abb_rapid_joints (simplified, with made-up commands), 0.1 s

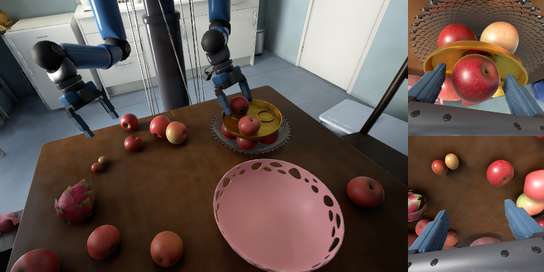R joints 29 -6 119 25 -104 -66, 413 -296 153, 30 30 -91, -71 71 0, 90. L joints -24 -12 117 -23 -86 45, 433 155 125, 45 23 -86, -40 91 4, 94. Torso joints 719. Base. Camera 1023 -126 544, -74 18 -65, 29 95 -6
T_ROB_R: MoveAbsJ [29.1,-6.3,118.9,24.9,-103.9,-66.1], v10, fine, tool0;
T_ROB_R: g_MoveTo 90.0;
T_ROB_L: MoveAbsJ [-24.1,-12.0,117.1,-23.5,-85.5,45.1], v10, fine, tool0;
T_ROB_L: g_MoveTo 93.8;
Set_torso [718.6];
Set_base [0.0,0.0,0.0];

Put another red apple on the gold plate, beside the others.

T_ROB_R: MoveAbsJ [28.5,-9.4,121.3,23.1,-102.8,-64.1], v150, fine, tool0;
T_ROB_L: MoveAbsJ [-23.9,-11.5,120.6,-23.4,-89.0,43.5], v150, fine, tool0;
